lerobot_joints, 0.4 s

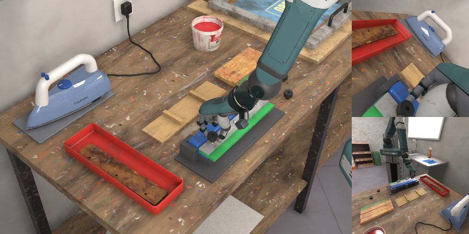R joints -46 45 119 -21 0, 404 379 87, -1 0 -100, 70 72 0, 12, tips 15 29 124, 15 67 125, 7 44 66. Torso joints 778. Base. Camera -442 640 955, 72 -14 -67, -20 -98 -1
{"j1.pos": -46.1, "j2.pos": 44.8, "j3.pos": 119.4, "j4.pos": -21.0, "j5.pos": 0.4, "grip.pos": 12, "thumb_x.pos": 15.1, "thumb_y.pos": 28.6, "thumb_z.pos": 123.8, "index_x.pos": 15.2, "index_y.pos": 66.7, "index_z.pos": 125.0, "middle_x.pos": 6.7, "middle_y.pos": 44.0, "middle_z.pos": 65.5, "t1.pos": 778.3, "forward.pos": 0.0, "left.pos": 0.0, "turn_left.pos": 0.0}

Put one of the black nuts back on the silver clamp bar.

{"j1.pos": -45.7, "j2.pos": 45.5, "j3.pos": 119.1, "j4.pos": -21.3, "j5.pos": 3.9, "grip.pos": 0, "thumb_x.pos": 15.2, "thumb_y.pos": 33.5, "thumb_z.pos": 122.7, "index_x.pos": 15.8, "index_y.pos": 61.4, "index_z.pos": 123.9, "middle_x.pos": 6.6, "middle_y.pos": 44.1, "middle_z.pos": 65.7, "t1.pos": 778.3, "forward.pos": 0.0, "left.pos": 0.0, "turn_left.pos": 0.0}
